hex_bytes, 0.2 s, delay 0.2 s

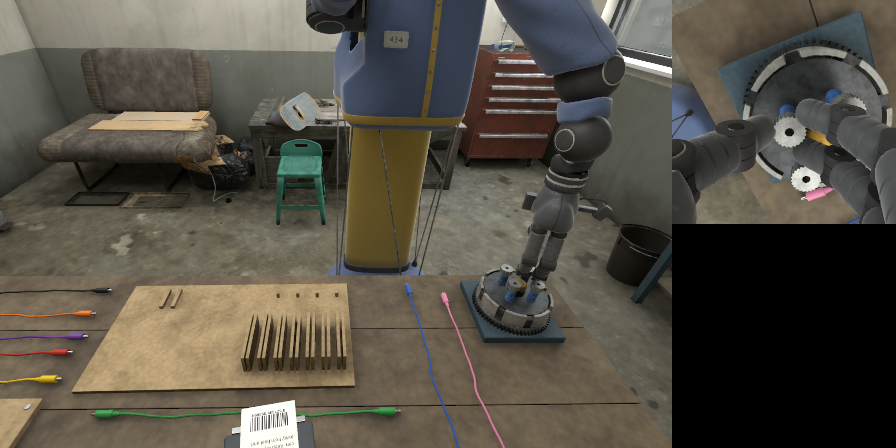R 401 461 534, 1 100 -1, -41 -1 -91, 13, tips 0 -18 177, 15 18 178, -15 18 178. Base. Camera 579, 1 57 82, 100 -1 0

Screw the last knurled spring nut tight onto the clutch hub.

80A7F77FE7FA80ACF7FFF80080080080080E7FC800800800800800800
